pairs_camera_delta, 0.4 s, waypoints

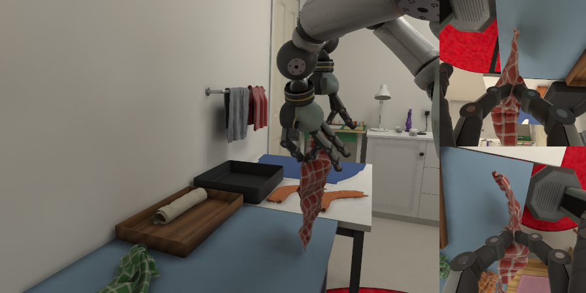R 293 -66 898, 1 98 20, 98 3 -21, 0, tips 0 -9 145, 23 87 141, 0 8 146, -23 87 142. L 197 22 715, 21 81 55, -88 -8 46, 0, tips 0 9 146, 23 -78 145, 0 -6 148, -23 -89 140. Camera 448, 0 -98 -19

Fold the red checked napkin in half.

R: position x=+27 y=+15 z=-7 rotation rx=+0.1 ry=+16.6 rz=+3.2 thumb thumb_x=+0 thumb_y=+11 thumb_z=-5 index index_x=+0 index_y=+2 index_z=-1 middle middle_x=+0 middle_y=-17 middle_z=-8 ring ring_x=+0 ring_y=+3 ring_z=-2 | L: position x=+22 y=-8 z=-18 rotation rx=-6.9 ry=-2.6 rz=+2.9 grip=+1 thumb thumb_x=+0 thumb_y=-13 thumb_z=-6 index index_x=+0 index_y=+0 index_z=+0 middle middle_x=+0 middle_y=+22 middle_z=-12 ring ring_x=+0 ring_y=-1 ring_z=+0
